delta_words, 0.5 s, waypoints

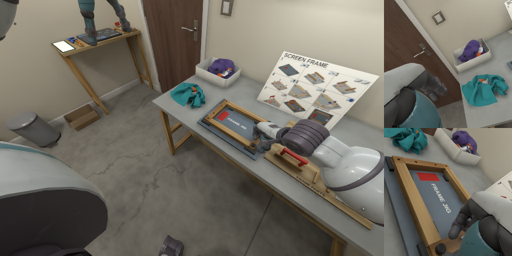R 303 541 334, 0 100 0, 4 0 100, 13, tips 24 35 132, 26 82 135, 9 53 88. L -270 155 527, 0 100 0, -46 0 -89, 119, tips 21 13 152, 30 -130 154, 6 -130 154. Base. Camera 601, 0 78 62, 100 0 0

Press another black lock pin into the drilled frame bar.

R right 182 up 28 near 45 ccw 1 open 2t500500500i500501500m500501504 L right 0 B500500500
